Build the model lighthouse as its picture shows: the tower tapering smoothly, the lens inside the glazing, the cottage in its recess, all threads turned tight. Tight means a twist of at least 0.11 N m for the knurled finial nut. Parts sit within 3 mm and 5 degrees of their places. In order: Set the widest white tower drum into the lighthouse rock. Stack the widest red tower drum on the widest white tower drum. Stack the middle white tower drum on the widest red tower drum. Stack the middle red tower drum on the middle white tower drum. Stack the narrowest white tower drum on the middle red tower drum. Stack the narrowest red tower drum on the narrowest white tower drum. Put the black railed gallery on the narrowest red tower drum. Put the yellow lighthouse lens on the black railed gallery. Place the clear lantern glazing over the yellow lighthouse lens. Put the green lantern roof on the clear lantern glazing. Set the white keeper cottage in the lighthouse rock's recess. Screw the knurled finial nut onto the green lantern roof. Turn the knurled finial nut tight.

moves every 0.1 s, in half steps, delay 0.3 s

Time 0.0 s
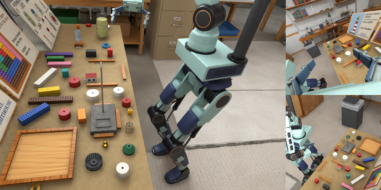C540 R492593486491538408401504512138e542498515

hold
R495504491503500500500
R486508478506502500500
R473518457510504499500
R462530440517504498500
R455540428524504497500
R451548423527506497500
R449554422528506499500
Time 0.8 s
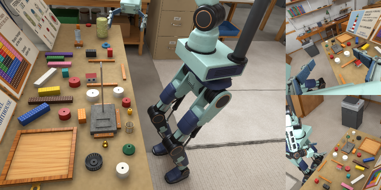C540 R488596479489543410401503514138e541497512

R451558423530506497460
R452562425530508497460
R453566426527508497460
R455568428524508497460
R455570428524508497460
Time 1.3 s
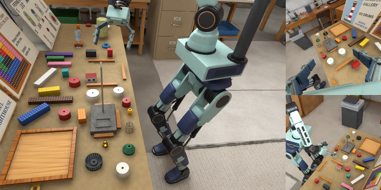C540 R475611458488565425402502518135e536496500

R457568431523508498471
R460566434520508498500
R469554450514508498500
R478540466510506499500
R487524482506504500500
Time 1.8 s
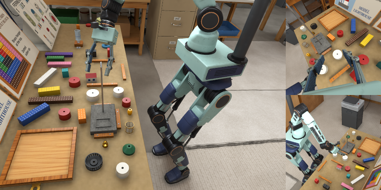C540 R463630439486580441403501524075e524501488

hold
R500502500501500501500
hold
hold
R500512500
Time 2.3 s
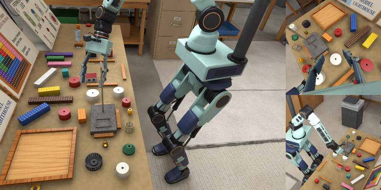C540 R459637432485584448404500527075e518506481

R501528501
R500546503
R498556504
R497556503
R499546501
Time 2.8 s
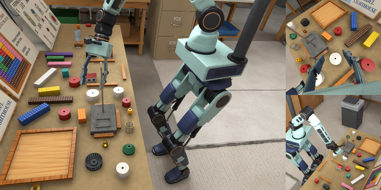C540 R459641432485584448404500527075e516508481

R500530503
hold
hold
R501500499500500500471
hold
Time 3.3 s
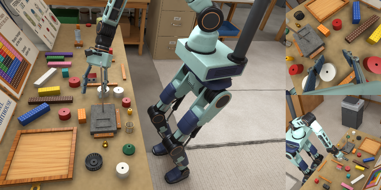C540 R459653433485584448404500527075e508517485

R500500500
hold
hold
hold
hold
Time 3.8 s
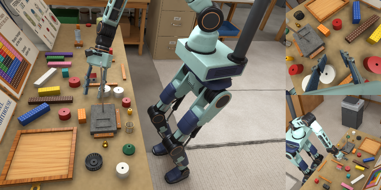C540 R459653433485584448404500527049e508517486

hold
R500486500500500500529
R500472500
R500466500
R500472500
R500484500
hold
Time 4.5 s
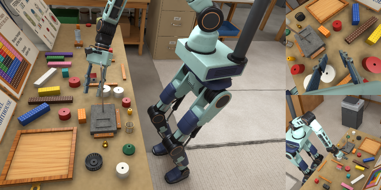C540 R459650433485584448404500527055e510515485

hold
R504490502500506500500
R507480505500510500500
R512476508500514500500
R516478509500518500500
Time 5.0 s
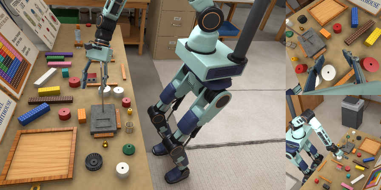C540 R459646433485584448404500527075e512512483

R520480514500524500500
R525486516500526500493
R523494517500526500500
R523502517499526499500
R523508514499524499500
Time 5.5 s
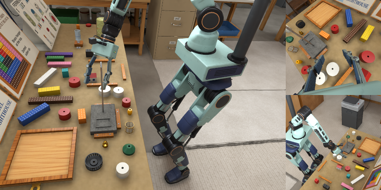C540 R462640435477584451409500542075e519505486

R518512511500524500500
R515516511500526500500
R512520511500526500500
R508520509500520500500
R505518506500514500500
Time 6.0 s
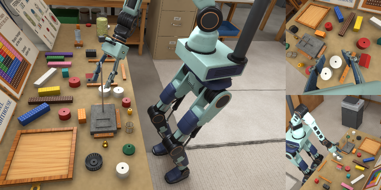C540 R469641440466584458422500563068e523502486

R502510506
hold
hold
hold
R500510500
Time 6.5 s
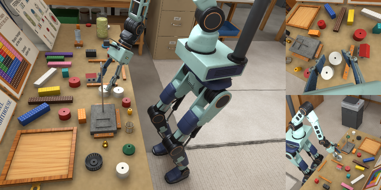C540 R471646442459584463433500575068e522502476

R499520501
R499526501
R500526503
R500524503
R500520500e485516495
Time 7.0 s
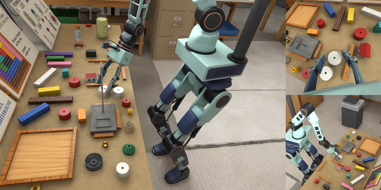C540 R470648442459584463433500574068e520504475

R500512500e490508498
Re497502500
hold
R500498500500502500478
hold
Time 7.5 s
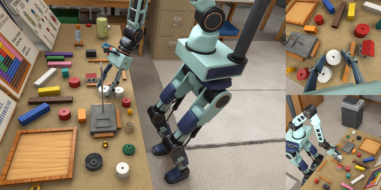C540 R471653442460584463433500574068e516509474

R500500500
hold
hold
hold
hold
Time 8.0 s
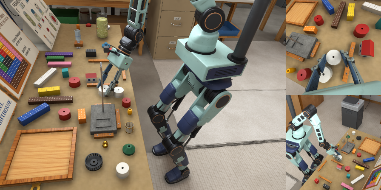C540 R471653442459584464434500575055e516508474

hold
R501486499503494500500
R504466499501488501500
R513444494500482500500
R520430490499478499500e556454566
R523422490499478499500e565454570
R523422490499482499500e569460562
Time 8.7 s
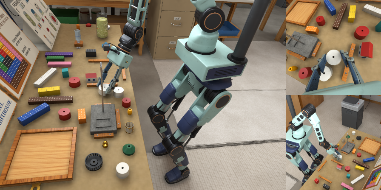C540 R471650442460584463431499572055e519506476

R522428486500484500500e566466541
R517430483499484501500e565466504
R517422474499482501500
R518412466499478499500
R517406458500474497500
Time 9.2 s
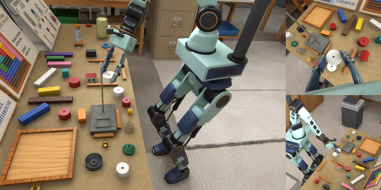C540 R477630439468584456419500559055e537494490

R511404455501470499500
R507406451500468500500
R507406448499466499500
R504414448499464499500
R504426451499466499500
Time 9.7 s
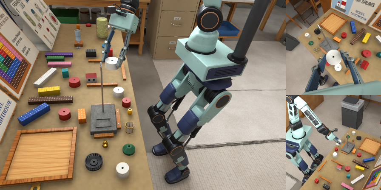C540 R481605430478584451408499540055e557485480

R504448459497474500500
R503470470497484500500
R501486483497492500500
hold
hold
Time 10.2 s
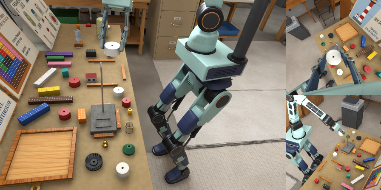C540 R482584417494584447401500511055e560484478

hold
hold
R491502487
R480504472
R470508460
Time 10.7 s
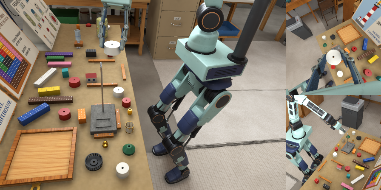C540 R482583415496584445400500507055e560484478

R466508456
R474510464
R484512476
R494516490
R497518497
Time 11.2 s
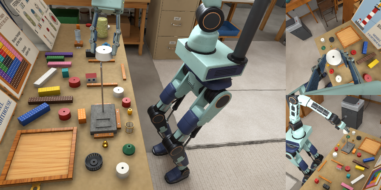C540 R476584406497584446400501507055e551487477

R500518500
R501514501
R500508500
hold
hold
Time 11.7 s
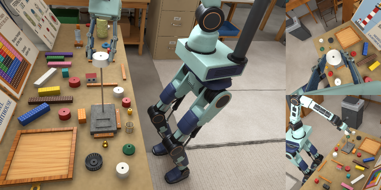C540 R474589404496584445400500507055e547488476

R500518500
R500538500
R500564500e463516509
R500584500
R499594499
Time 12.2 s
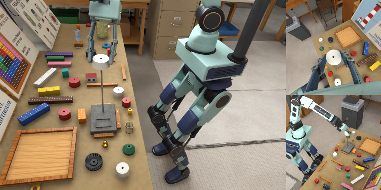C540 R474592404496584446400500507055e545489476

R499598499
R500598500501500501500
R500598500
R499600499
R499596499
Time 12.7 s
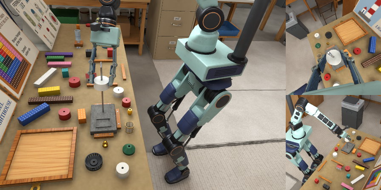C540 R474616404496584445400500507055e531496478

R499588499
R500572500
R500552500
R499530501
R500512500
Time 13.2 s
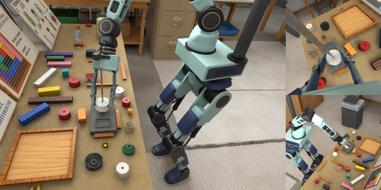C540 R474642404496584446400500507055e513511481

hold
R500502500
hold
R500502500500500500516
hold
hold
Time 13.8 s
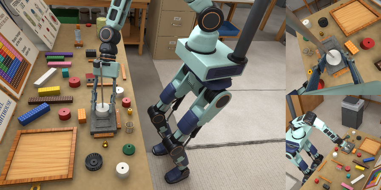C540 R474647404496584446400500507055e508517482

hold
R500498503
R500486508
R499474520
R488464538500504500500e526472523
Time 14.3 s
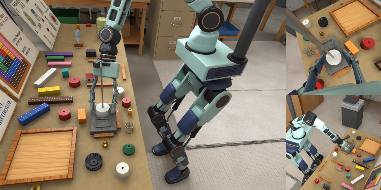C540 R474648404496584446400500507071e508517482

R473460554500508500500
R456462568500510500500
R446468575500512500500
R439476579500516500500
R434484580500520500500
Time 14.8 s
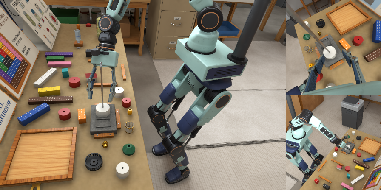C540 R469638416493584446401499512071e515510488

R430498578500524500500
R430514575500524500500
R431526572500522500500
R432534571500522500500
R437536567500520500500
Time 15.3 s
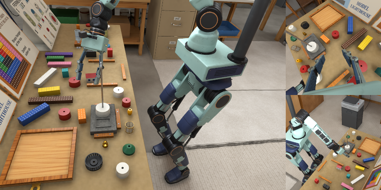C540 R452635435484584448404500529071e517509493

R444534558501516501500
R459530542501510501500e480532520
R474522525501506501500
R487510512
R497502503500502500500
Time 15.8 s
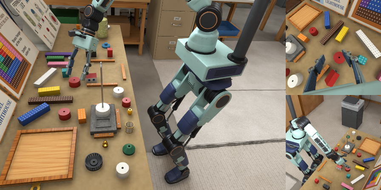C540 R435644453476584451411500545071e510518499

hold
hold
R500510497
R499520496
R498526494
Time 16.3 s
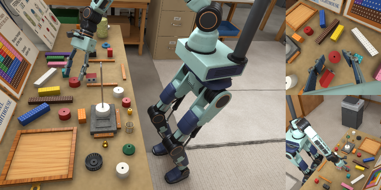C540 R433646455475584452412500547071e508522501

R497526497
R497522497
R497520497
hold
hold
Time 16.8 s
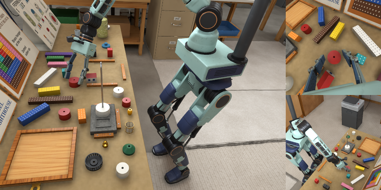C540 R433652454475584452411500547071e505525502

R501500501
R501500501501500501471
hold
hold
hold
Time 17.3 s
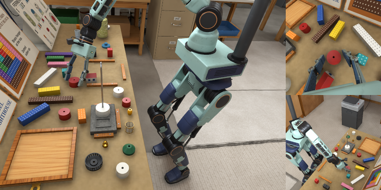C540 R432654454475584452411500547071e504527502

hold
hold
hold
hold
R503486495
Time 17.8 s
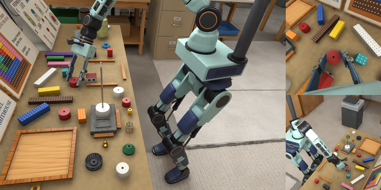C540 R432654454474584452411499546052e504527502

R506468486499498499500
R514448477500496500500
R520434469500494500500
R525420459500492500500
R530412455500492500500
R533408452499492499500
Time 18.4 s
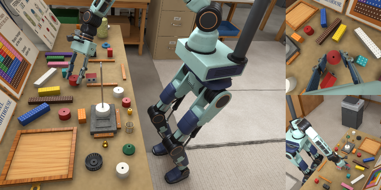C540 R434647451475584452411500545052e507522500

R533406452499492499500
R533408452500490497500
R534410454500490500500
R537412451500490500500
R543412449499488499500e555464481
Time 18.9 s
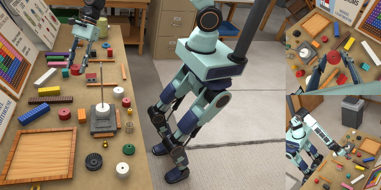C540 R442623439478584450408499539052e520505490

R547420447499486499500e553468485
R550424445500484500500e551472482
R557434438500482500500
R563444433499480499500
R566460430499478499500
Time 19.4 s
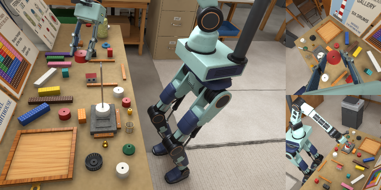C540 R453599426484584448404500530052e536493483

R562474437500480500500
R548488452500484500500
R532496466499490499500
R514502482499494499500
hold
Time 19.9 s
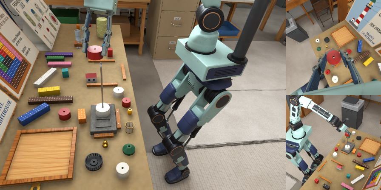C540 R470586408493584446401499512052e547488477

hold
hold
R499510501
R499520501
R500526500
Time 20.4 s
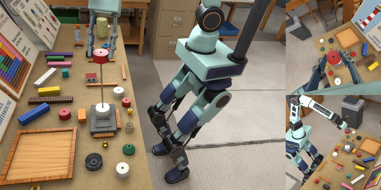C540 R474585404496584446400500506052e548488476

R501528501
R500544500
R500564500
R500582500
R499592499
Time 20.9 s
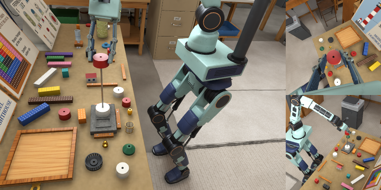C540 R474591404496584446400500506052e545489477

R499596499500502500500e437536511
R499594499
R500596500
R500596500
R500586500
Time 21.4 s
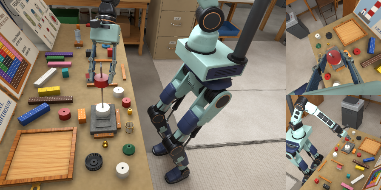C540 R474613404497584446400500507052e531496478

R500572500
R500550500
R500528500
R500512500
hold
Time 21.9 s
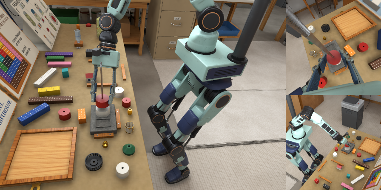C540 R474637404496584445400500507052e515509481

hold
R500500500
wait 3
R500500500500500500515
hold
hold
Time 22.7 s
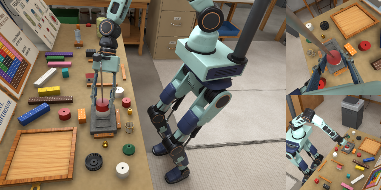C540 R474641404496584446400500507052e513512481

hold
R500496503
R501486510
R502476523500498500500
R508470542500496500500
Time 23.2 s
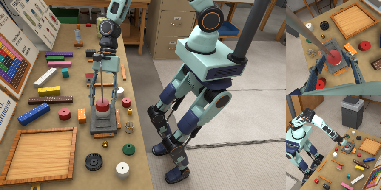C540 R474641404496584446400500507067e513512481

R514474560500492500500
R521488575500490500500
R526508581501492499500
R532528581501494499500
R531540577
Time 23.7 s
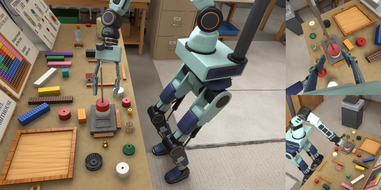C540 R477634415498584445400499503067e518506486

R530544570
R526540557500498500500
R516532536
R510522520
R504510507501500499500
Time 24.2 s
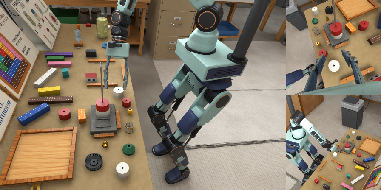C540 R485643436500584445400500499067e520508501

R501502501
hold
hold
R501506507
R502514511
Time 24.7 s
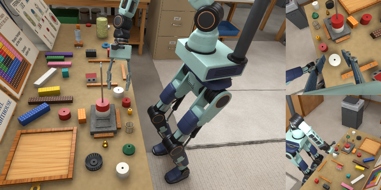C540 R487647440501584445400500498067e519511506

R501522510
R501526504
R501526501
R500522500
R500514500
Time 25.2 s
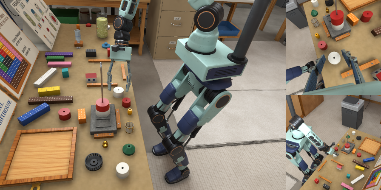C540 R487650441501584445400500498067e517513508

hold
hold
R500500500500500500471
hold
hold
hold
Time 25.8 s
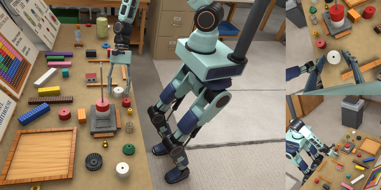C540 R487654441501584445400500498067e514518510

hold
hold
hold
hold
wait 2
R500484500
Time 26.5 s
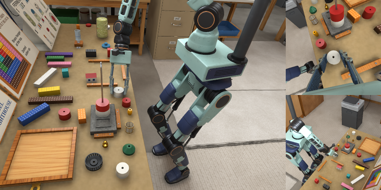C540 R487654441501584445400500498048e514518510

R499464496
R496444490
R494428484
R491412478
R489404475500502500500e561438457
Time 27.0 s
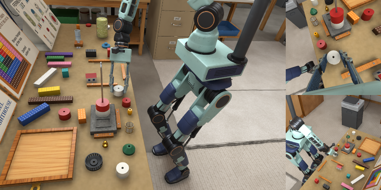C540 R487650441501584445400500498048e517514508

R488398471e566444457
R486398469
R488398468499502499500
R488398465
R488402462
